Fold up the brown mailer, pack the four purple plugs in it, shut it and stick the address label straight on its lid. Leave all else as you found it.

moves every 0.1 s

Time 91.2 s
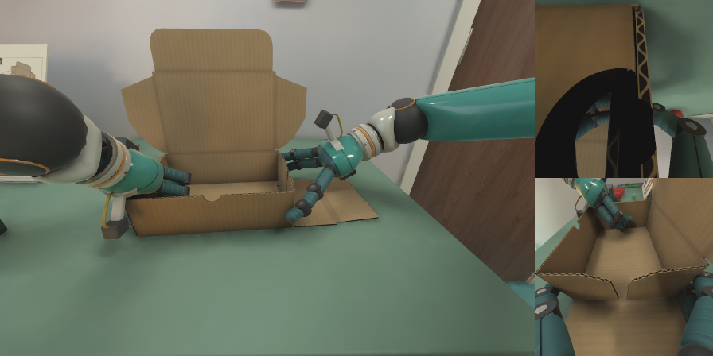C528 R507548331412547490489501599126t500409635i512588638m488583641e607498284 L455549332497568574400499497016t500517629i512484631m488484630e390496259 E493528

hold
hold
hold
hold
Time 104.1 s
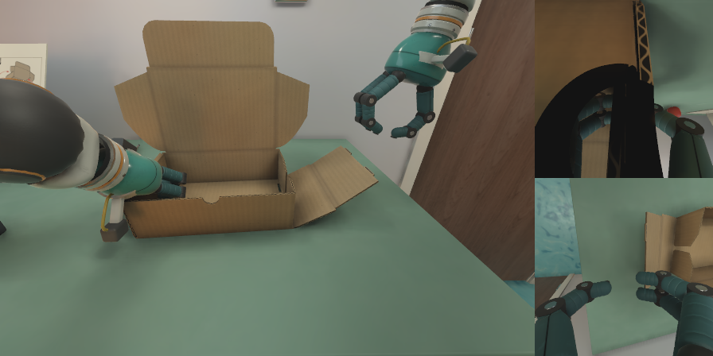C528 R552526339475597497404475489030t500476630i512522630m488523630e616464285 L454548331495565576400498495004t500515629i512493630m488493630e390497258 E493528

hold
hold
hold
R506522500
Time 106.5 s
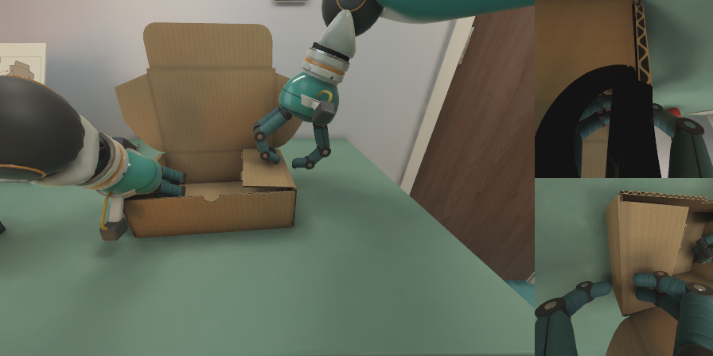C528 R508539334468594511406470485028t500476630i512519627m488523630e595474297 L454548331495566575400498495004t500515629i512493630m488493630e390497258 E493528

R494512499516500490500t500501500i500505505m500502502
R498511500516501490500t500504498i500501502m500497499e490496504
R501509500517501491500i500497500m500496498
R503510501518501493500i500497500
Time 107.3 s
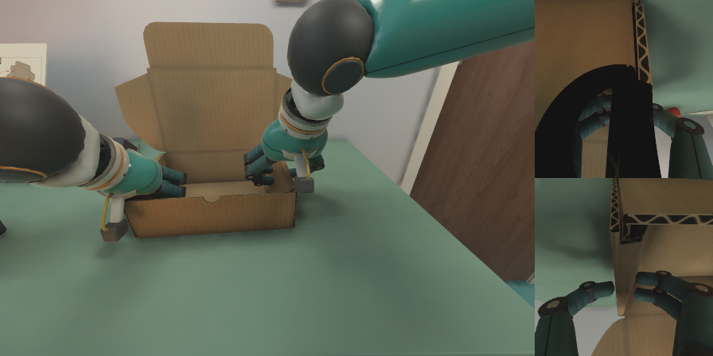C528 R507545334486579559402498481024t500480628i512522630m488520630e588478299 L454548331495566575400498495004t500515629i512493630m488493630e390497258 E493528

R504510501518503497500t500502500i500496500m500498500
R503506501511501499500t500502499i500495499
R504503501503499501500t500503499m500498499
R504501502500497502500t500503499i500493498m500497499
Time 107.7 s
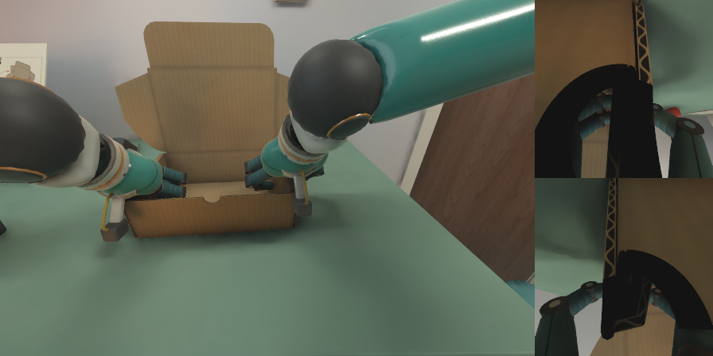C528 R508546334486571569402499481021t500482628i512522631m488518629e587483299 L454548331495566575400498495004t500515629i512493630m488493630e390497258 E493528

R504500502500497502500t500503499
R504499502500497503500t500503499i500492497m500497499
R503499502500497503500t500503499i500491497
Rt500504499i500491497m500497500
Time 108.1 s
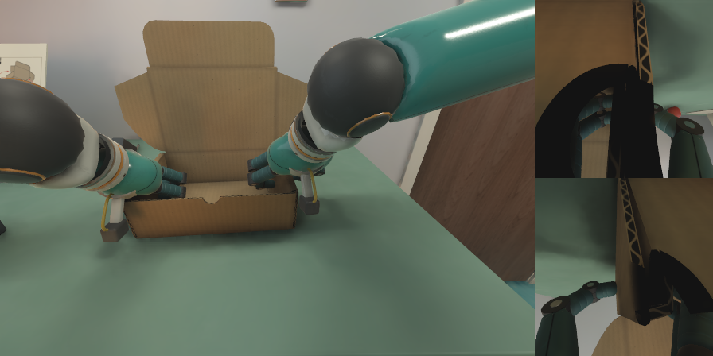C528 R508546334479570568403494476018t500484627i512521631m488515628e591482298 L454548331495565576400498495004t500514629i512493630m488493630e390497258 E493528

Rt500505498i500490496
Ri500489496m500497499
R503501502t500506497i500488495m500496498
Rt500507497m500495498
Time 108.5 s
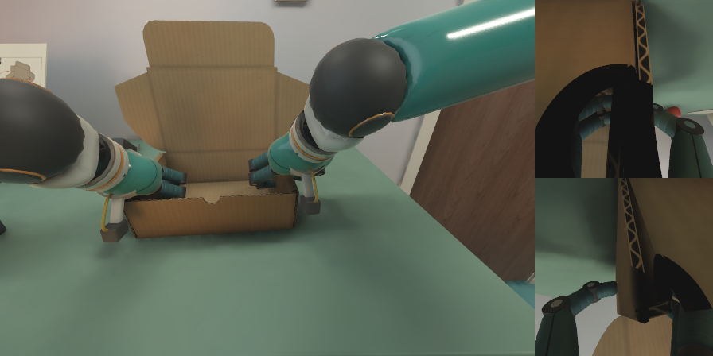C528 R508546334479570568403494476017t500484628i512521631m488515629e592482297 L454548331495565576400498495004t500515629i512493630m488493630e390497258 E493528

Rt500508496i500488495
Ri500487495m500494498
Rt500509495i500486494
Rm500493497
R502501502499497501500i500485493
R503500502499495504500t500510494m500492496
R503500502499494505500
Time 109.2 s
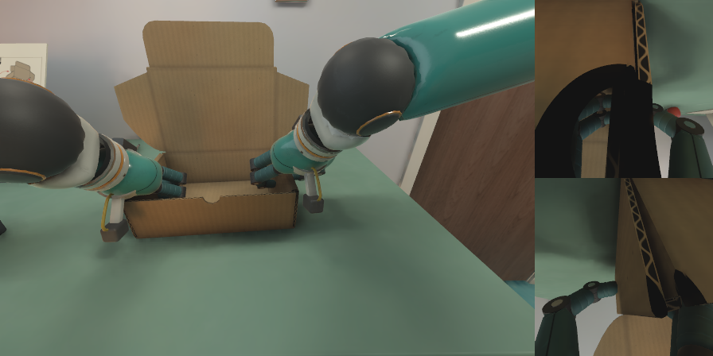C528 R508546334474570566404491473016t500485628i512521632m488515629e594482296 L454548331495565575400498495004t500515629i512492630m488493630e390497258 E493528

R502500502499494505500
R502499501499494505500t500511494i500484491m500491495e514493495
R502499501499494505500
R502499501499494505500i500483491m500489494
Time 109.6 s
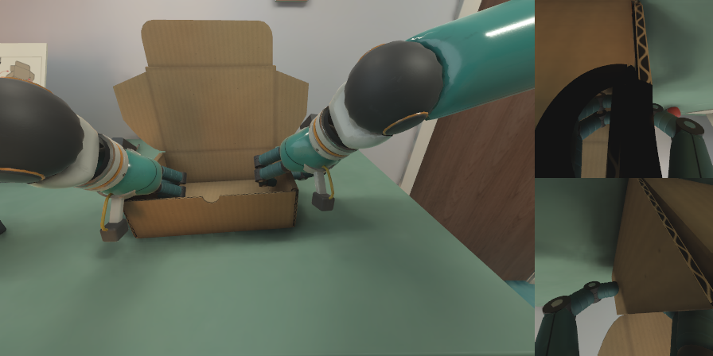C528 R508545335464569563408483466016t500485627i512520632m488515630e600480294 L454548331495565576400498495004t500515629i512492630m488493630e390497258 E493528

R502499501499494505500
R502500501499495503500t500512495i500482490m500488493
R501500501
Ri500481488m500487492
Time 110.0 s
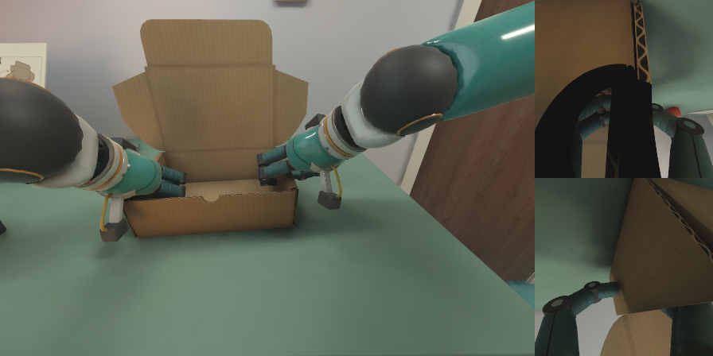C528 R508545335457567560410478461016t500486627i512521633m488515630e603479293 L454548331495565576400499495004t500515629i512492630m488493630e390497258 E493528

R501500501500499500500
Rt500513494i500480487
hold
hold
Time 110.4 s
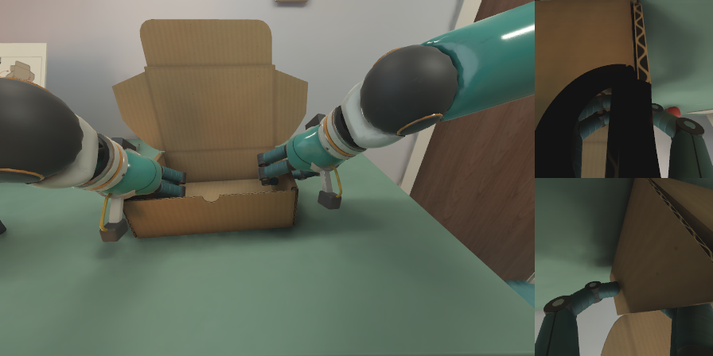C528 R508545335458567561410478462013t500487627i512518632m488514629e603479293 L454548331495565576400498495004t500515629i512492630m488493630e390497258 E493528

hold
Ri500485490m500488493
Rt500512494i500487492m500487493
Rt500508497i500492496m500492496
R499500499499500499500t500501499i500498499m500498499
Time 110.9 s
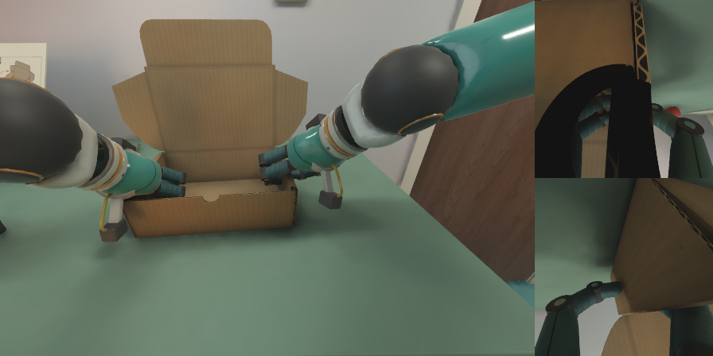C528 R508545335458567561410478461008t500488627i512513630m488513629e603479293 L454548331495565576400499495004t500515629i512492630m488493630e390497258 E493528

R499501498499502497500t500499500i500501500m500501500
R499502498500502496500t500497500i500502499m500503499
R499502498499503495500t500496499i500504499m500504499
R498503499499505494500t500494501i500506500m500506500
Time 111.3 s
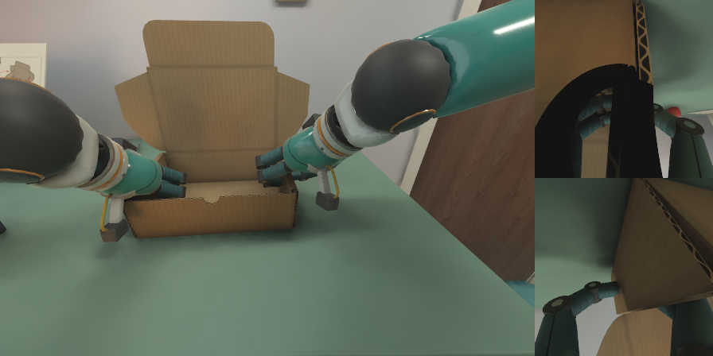C528 R508545334464570561408483465013t500485627i512515629m488515628e600479294 L454548331495565576400498495004t500515629i512493630m488493630e390497258 E493528

R498505500499506492500t500493502i500506501m500506502
R498507501498508491500m500505502
R498508501497510489500t500496501
R498508501497510488500t500498501
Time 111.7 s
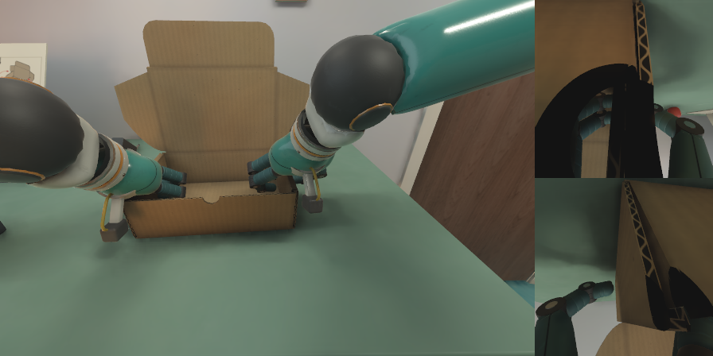C528 R508548334481575563403495477025t500479629i512521630m488521630e590480298 L454548331495565576400498495004t500514629i512493630m488493630e390497258 E493528

R498507500498508490500t500507501i500495501m500496501
Rt500506500i500495500
R501501500499500500500t500505500i500495500m500495500
R502500500499498503500t500498500i500495500m500495500
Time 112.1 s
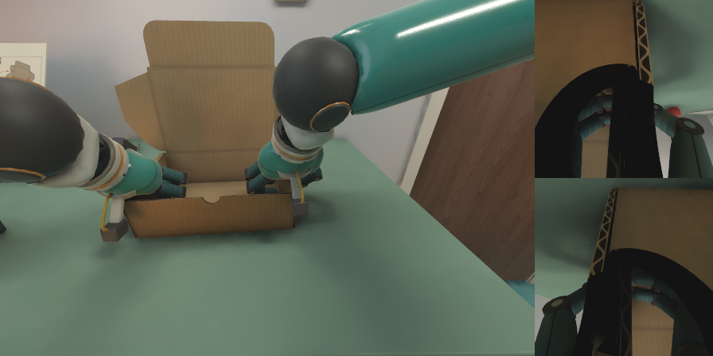C528 R508550334492578562401503483017t500483630i512517631m488517631e584481300 L454548331495565575400498495004t500515629i512493630m488493630e390497258 E493528

R501499500499497504500i500495500m500495500
R501499501499496505500i500495500m500495500
R501500502499496505500i500495500m500495500
R501500501499496505500i500495500m500495500
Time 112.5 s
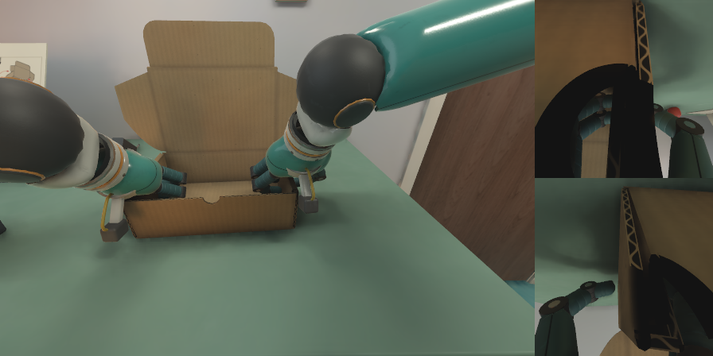C528 R508549334483578560403496478014t500480630i512512631m488512631e590480298 L454548331495565576400498495004t500514629i512493630m488493630e390497258 E493528

R501499501499496505500i500500499m500495500
R502499501499496505500i500501499m500495500
R502500501499496505500t500503499i500497498m500499499
R502500501t500509496i500492497m500495496
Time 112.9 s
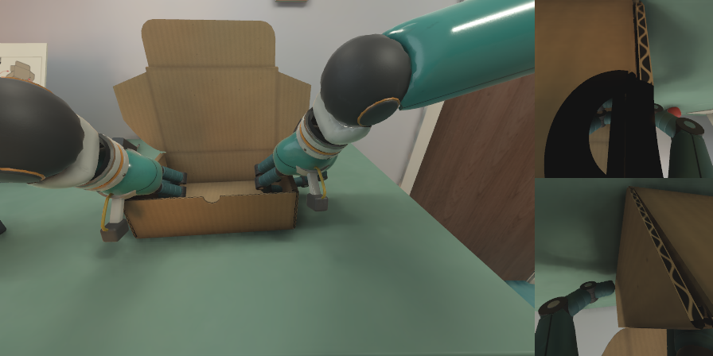C528 R508549333473577558405488472013t500481630i512512631m488509632e595480296 L454548331495565576400498495004t500514629i512493630m488493630e390497258 E493528

Rt500514493i500488494m500490493
Rt500517490i500484491m500486490
hold
Rt500515491i500483491m500485491
hold
Rt500515490i500483490
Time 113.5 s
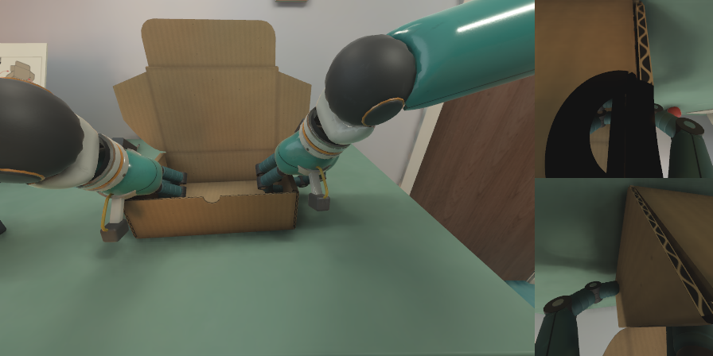C528 R508549333473577558405487472005t500486628i512509631m488508631e596480296 L455548331495565576400498495004t500514629i512492630m488493630e390497258 E493528

hold
R501500502502501499500t500513491i500486491m500487491 L497508499t500493496i500506497
R501500503507504495500t500510494i500488493m500490494 L496505497504499502500m500505497
R500499504511506493500t500508495i500490494m500491494e481507506 L495502496t500494497
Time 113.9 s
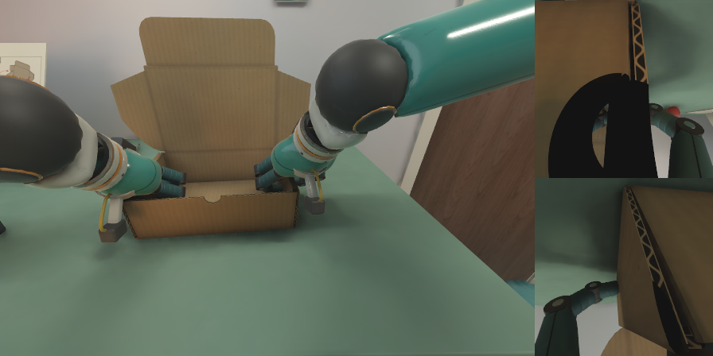C528 R508548334479574564403493475005t500486628i512509630m488508631e593481297 L454548330494565576400498495004t500514629i512492631m488493630e390497258 E493528

R496498504511507493500t500507496i500491496m500493496 L491499497503499501500i500506497m500504498
R491498503509506495500t500506496i500493497 L485498497
R485499502506504497500t500505497i500494498m500494497 L478497499t500495497i500506497
R479500503504502498500m500495497 L473498500
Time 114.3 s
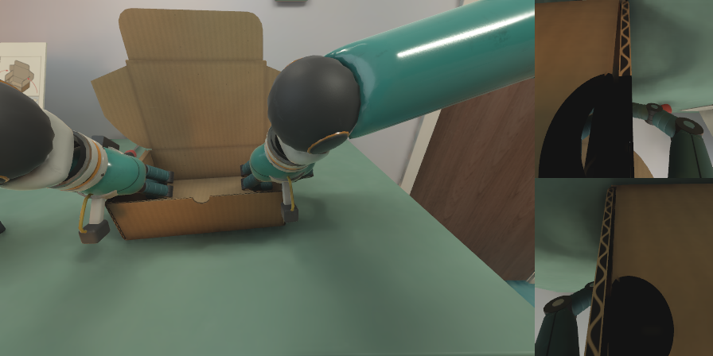C528 R502547335487568573402501482005t500486629i512508630m488508631e583485299 L448546329494564577400498494005t500514629i512491631m488493630e386495255 E493528

R475500503t500504497i500495499 L469500501501499501500
R474501502501501499500 L467500501
R473501502 L466500501t500496498
R473501502e471502502 L466500501e484481484
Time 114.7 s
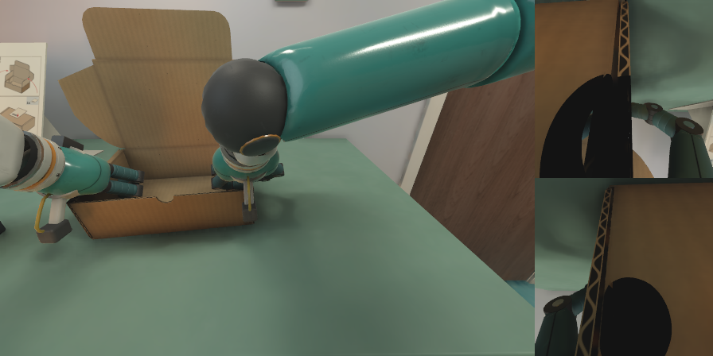C528 R490547335488567573402502482005t500486629i512509630m488508631e570487301 L436546329493563577400497494005t500514629i512491631m488493630e379491248 E493528

R473501502m500495497e471501501 L466500502
R473501503e472502500 L466500502
R473502502i500496499 L466500501
R477501502t500502498i500497499m500497498 L471500501t500497499i500504498m500503499
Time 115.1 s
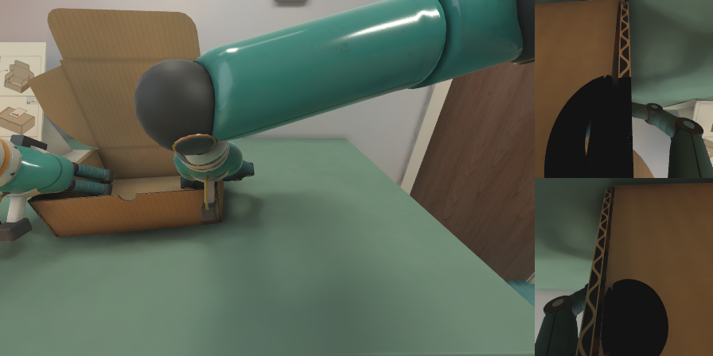C528 R477547336488567573402502482005t500486629i512509630m488508631e558488301 L423546330493563577400497494005t500514629i512491631m488493631e374484241 E493528

R489501502t500501500i500499500m500499500 L482499500t500499500i500501500m500501500
R499501501t500499500i500501500m500501500 Lt500501500i500499500m500499500
Rt500497500i500502500m500502500 Lt500503499i500498499m500498499
Rt500496500i500503500m500503499 L497500501t500504499i500497499m500497499
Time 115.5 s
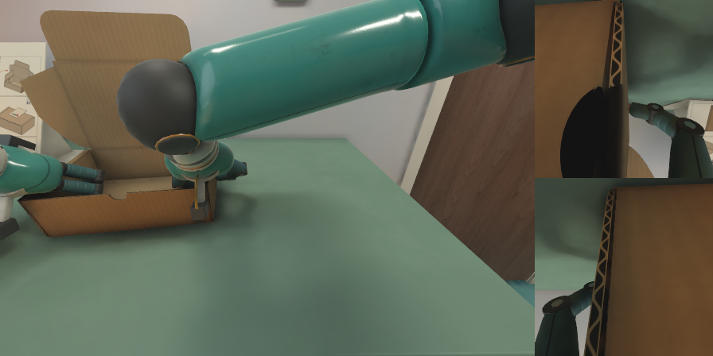C528 R476547336489567574402502483010t500484629i512512631m488511632e554489300 L421546330493563577400497494010t500516629i512488632m488490631e373482239 E493528

Rt500494500i500507499m500508498 Lt500506500i500493499m500492499
Rt500492501i500512499m500513498 Lt500508501i500488499m500487499
Rt500495501i500512499 Lt500505500i500489498m500488499
Ri500506500m500505500 Lt500503500i500494499m500494500
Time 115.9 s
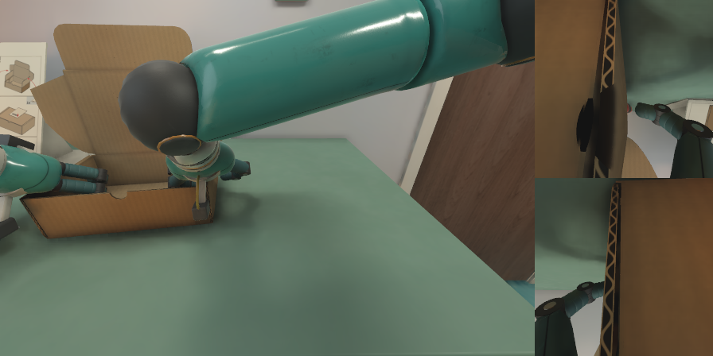C528 R476547336489567574402502483029t500477630i512523630m488523630e555489300 L420546330493563577400497493028t500523629i512477630m488478630e373482239 E493528

Ri500501500 Li500499500
Li500502500
Lm500501500
Li500501500
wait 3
R500496500497500500500 L500495500497501499500
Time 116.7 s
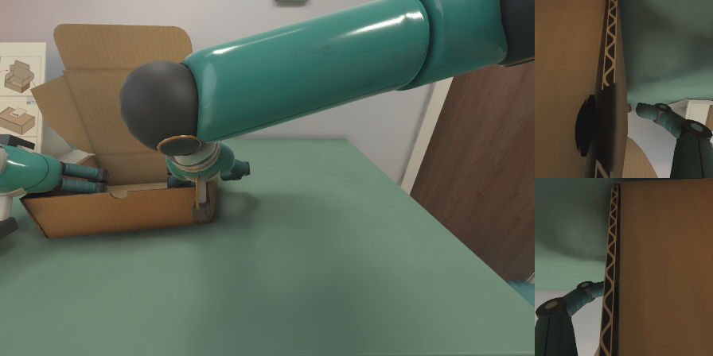C528 R476547336489567573402502483029t500477630i512523630m488522631e555489300 L420546330493564577400497494028t500524629i512478630m488478630e373482239 E493528

R500484500490499500500 L500484499490501498500
R500474501485498501500 L500475499485501496500
R500473501482498501500 L500474499483501495500
R501476499482499501500 L499476498482501495500
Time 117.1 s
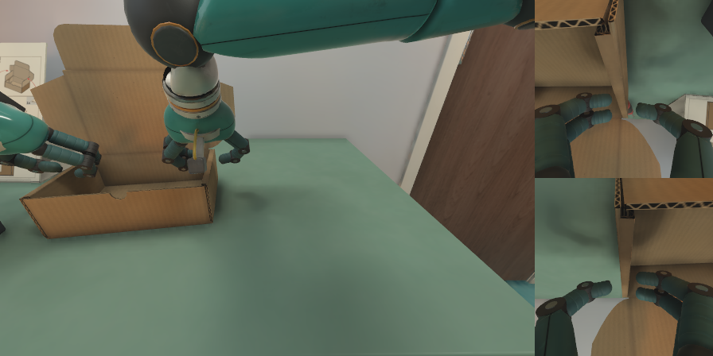C528 R476537336487582556402497480029t500477630i512523630m488522631e558482302 L420536329499579561400502495028t500524629i512478630m488478630e372470241 E493528

R504476496483500501500 L497477495482501495500
R509476491483500501500 L493476489483500495500
R516474485484501500500e515482502 L488475480485499496500
R524474480486502499500 L484475474486498497500
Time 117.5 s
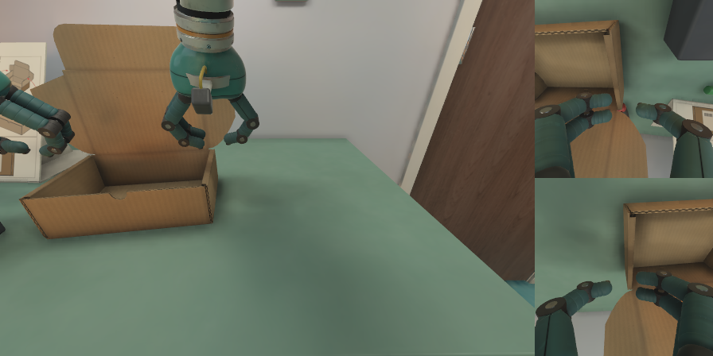C528 R481526330486593535402492482029t500477630i512523630m488522631e563475303 L417526322504591541400507494028t500524629i512478630m488478630e372460239 E493528

R531476477489503499500 L481478470488498498500
R537482476491502499500 L480483470491498499500
R542487478494501499500 L481488472494499500500
R546492481496501499500 L483493475496499500500
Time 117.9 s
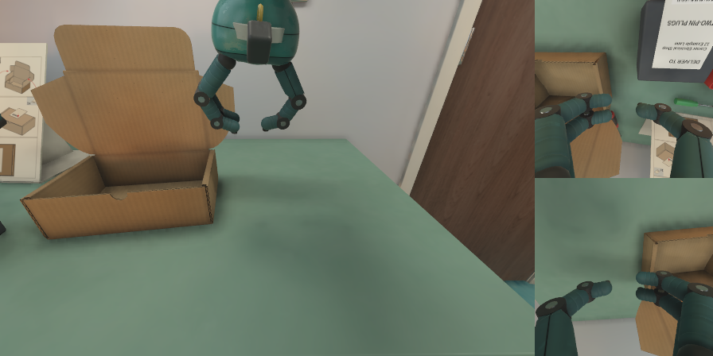C528 R496519321488596525401491485029t500477630i512523630m488522631e578470303 L409519310504595531401508491028t500524629i512478630m488478630e369453229 E493528

R548494483497501499500 L484496477497499500500
R549495483 L484497477498500500500
R549495483498500499500 L484498477498500500500
R549495483e548488477 L484498478
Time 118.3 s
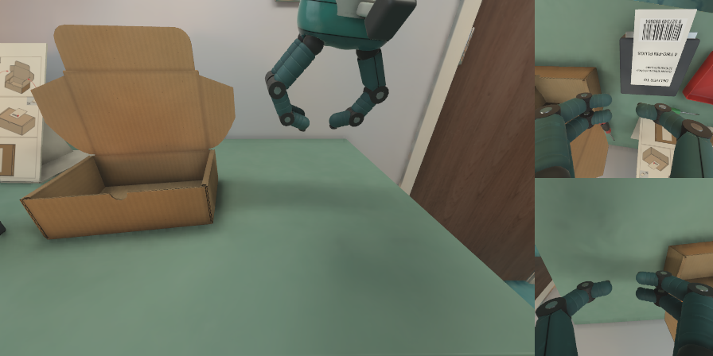C528 R520516313488597522401491486029t500477630i512523630m488522631e599468296 L401518299504596528401507490028t500524629i512478630m488478630e368447218 E493528

R549495483 L484498478498500499500
R549495483498500500500 L484497477
R548495484 L484496477499500500500
R541496486498500499500 L487498481
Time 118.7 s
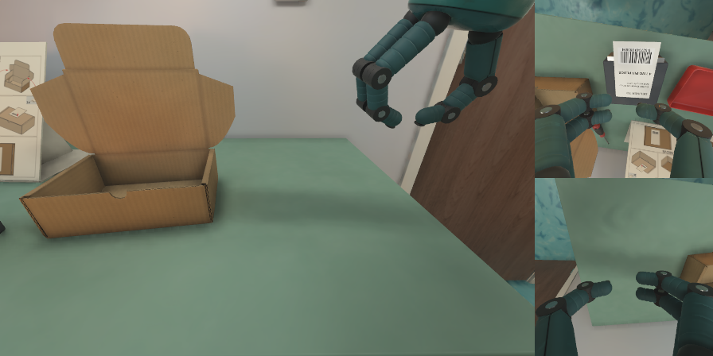C528 R541514306488597521401491486029t500477630i512523630m488522631e619461281 L395516289505596527401508490028t500524629i512478630m488478630e369441206 E493528

R521498492 L493499490499500500500
R505499498
hold
R500500501
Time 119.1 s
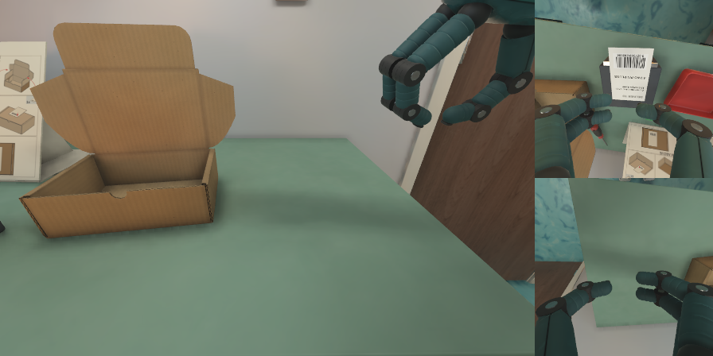C528 R545513305489597520401492486029t500477630i512523630m488522631e624459276 L393516287505596526401508490028t500524629i512478630m488478630e370440204 E493528

hold
hold
R501501500 L500500499
hold
hold
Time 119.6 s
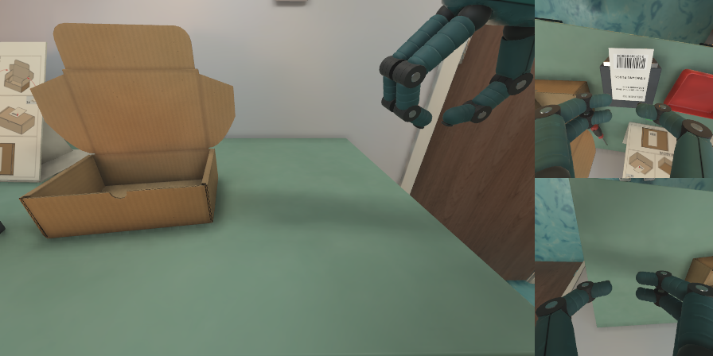C528 R545513305489597520401492486029t500477630i512523630m488522631e624459276 L394516287505596526401507490028t500524629i512478630m488478630e370440204 E493528

hold
B500501499
B500503498
L500500500 B499506496
B499510494
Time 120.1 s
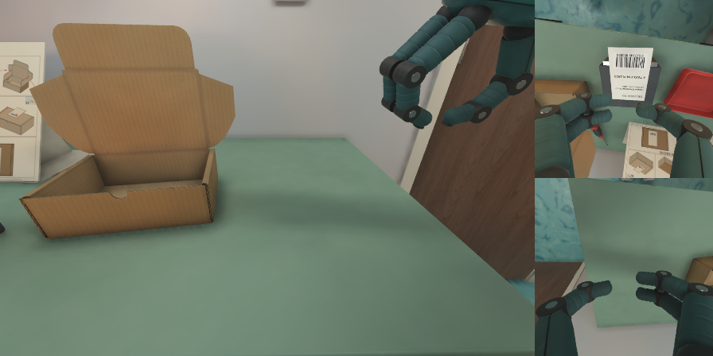C528 R545513305489597520401492486029t500477630i512523630m488522631e624459276 L394516287505596526401507490028t500524629i512478630m488478630e369440203 E493528

B498513492
B498515490
B498518488
B498521486
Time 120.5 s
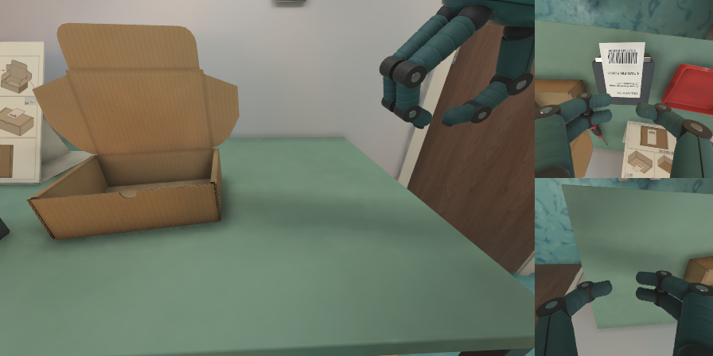C528 R545513305489597520401492486029t500477630i512523630m488522631e624459276 L394516287505596526401507490028t500524629i512478630m488478630e369440204 E493528

B497523485
B497525484
B497528482
B497530480
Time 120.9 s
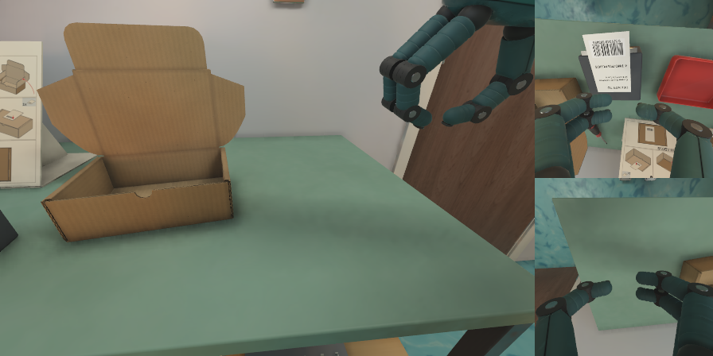C528 R545513305489597520401492486029t500477630i512523630m488522631e624459276 L394516287505596526401507490028t500524629i512478630m488478630e369440204 E493528

B496531479
B496533478
B496535477
B496536476
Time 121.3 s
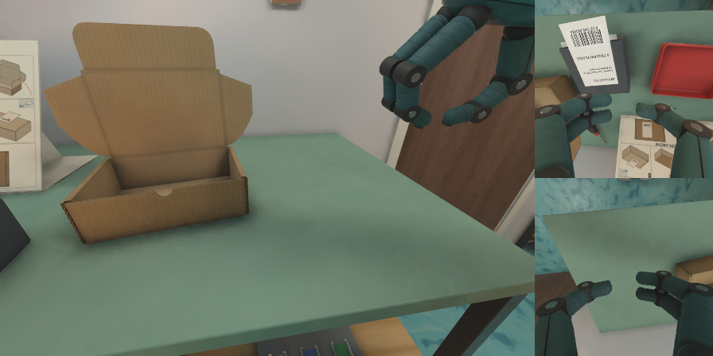C528 R545513305489597520401492486029t500477630i512523630m488522631e624459276 L394516287505596526401507490028t500524629i512478630m488478630e369440204 E493528

B496537476
L500500500 B496538475
B496539475
B496539475
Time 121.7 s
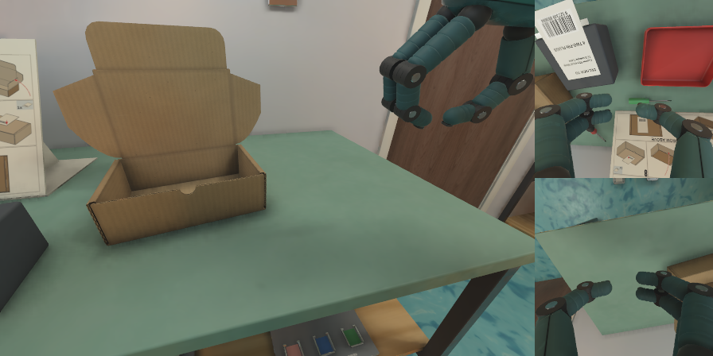C528 R545513305489597520401492486029t500477630i512523630m488522631e624459276 L394516287505596526401507490028t500524629i512478630m488478630e369440204 E493528

B496539474
B496539474
B496539475
B495538475
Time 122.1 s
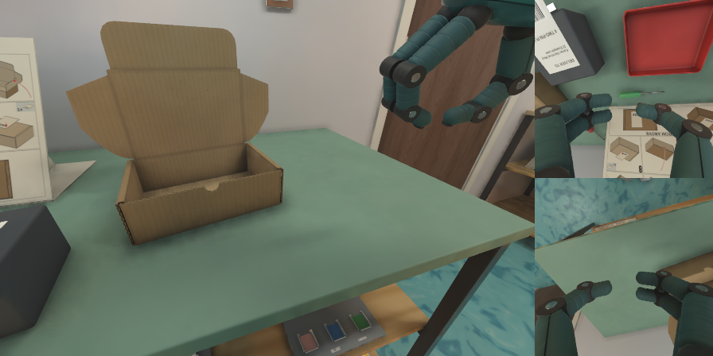C528 R545513305489597520401492486029t500477630i512523630m488522631e624459276 L394516287505596526401507490028t500524629i512478630m488478630e369440204 E493528

B496537475
B496536476
B496535477
R500500501 B496534478
